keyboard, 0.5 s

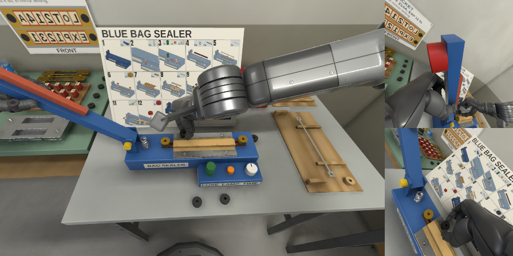R -18 360 288, 0 100 0, -51 0 86, 14, tips 15 27 124, 15 66 126, 7 45 63, -10 43 56, -22 42 51. L -291 205 247, 98 17 4, 4 0 -100, 16, tips 15 -25 124, 15 -66 126, 6 -45 62, -10 -43 55, -22 -41 51. Base. Head -4 40. Camera 447, 1 77 64, 100 -1 0

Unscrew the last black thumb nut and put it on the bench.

R> e64 z4 thumb 0 -1 0 index 0 4 0 middle 0 -2 7 ring 0 -1 6 little 0 -2 4 L> a1 x15
